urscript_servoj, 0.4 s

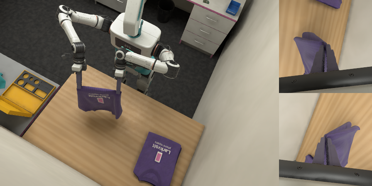R joints 133 38 -110 100 -77 65 -51, 555 -123 1207, 52 21 -83, -77 -31 -56, 7. L joints 131 24 -97 109 -84 97 13, 460 109 1206, 52 21 -83, 77 31 56, 7. Torso joints 403. Base. Camera 941 413 2456, -39 -13 -91, -47 88 8
servoj([2.3182, 0.6642, -1.9204, 1.7430, -1.3460, 1.1401, -0.8945]) # right
rq_move(242) # right
servoj([2.2881, 0.4220, -1.6847, 1.9096, -1.4723, 1.6896, 0.2294]) # left
rq_move(241) # left
set_torso([0.403])
set_base([0.000, 0.000, 0.0000])

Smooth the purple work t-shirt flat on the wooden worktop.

servoj([2.3966, 0.6721, -2.0160, 1.9153, -1.5878, 1.0297, -0.5294]) # right
rq_move(241) # right
servoj([2.2788, 0.5046, -1.7474, 2.0047, -1.6937, 1.5624, 0.1127]) # left
rq_move(242) # left
set_torso([0.401])
